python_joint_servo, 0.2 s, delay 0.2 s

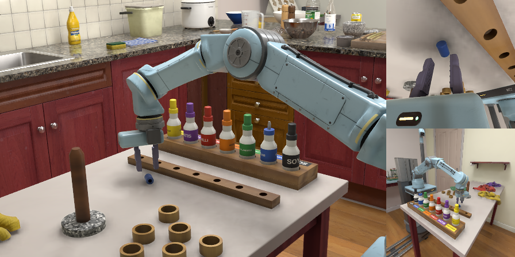R joints 11 64 14 52 -34 85 -172, 724 -55 46, -11 7 -99, -54 -84 0, 30. Torso joints 523. Camera -103 737 506, 63 -71 -31, -76 -65 -3
arm.servo_j([0.193, 1.116, 0.239, 0.914, -0.589, 1.476, -3.006])
arm.gripper.move(0.030)
torso.move(0.523)

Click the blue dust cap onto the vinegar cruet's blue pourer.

arm.servo_j([0.193, 1.132, 0.240, 0.915, -0.586, 1.456, -2.997])
